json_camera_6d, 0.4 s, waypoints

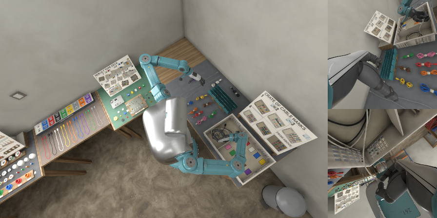R 402 186 1252, -70 -59 40, -50 80 33, 0, tips 18 35 107, 19 54 108, 7 45 63. L 272 -218 1291, 18 37 91, -95 -19 26, 96, tips 15 12 123, 21 -106 124, 4 -106 125. Base. Camera 1450, -17 -37 -91
{"right": {"position": [0.402, 0.186, 1.252], "rotation": [0.512, -0.032, 0.858, -0.496, 0.805, 0.326], "gripper": 0.000, "thumb": [0.018, 0.035, 0.107], "index": [0.019, 0.054, 0.108], "middle": [0.007, 0.045, 0.063]}, "left": {"position": [0.272, -0.218, 1.291], "rotation": [-0.267, 0.909, -0.320, -0.947, -0.186, 0.260], "gripper": 0.096, "thumb": [0.015, 0.012, 0.123], "index": [0.021, -0.106, 0.124], "middle": [0.004, -0.106, 0.125]}, "base": [0.000, 0.000, 0.000]}

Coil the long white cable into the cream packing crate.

{"right": {"position": [0.472, 0.125, 1.300], "rotation": [0.541, 0.381, 0.750, -0.747, 0.628, 0.220], "gripper": 0.000, "thumb": [0.018, 0.040, 0.105], "index": [0.019, 0.050, 0.106], "middle": [0.007, 0.045, 0.063]}, "left": {"position": [0.272, -0.218, 1.291], "rotation": [-0.267, 0.909, -0.320, -0.947, -0.186, 0.261], "gripper": 0.096, "thumb": [0.015, 0.012, 0.123], "index": [0.021, -0.106, 0.124], "middle": [0.004, -0.106, 0.125]}, "base": [0.000, 0.000, 0.000]}
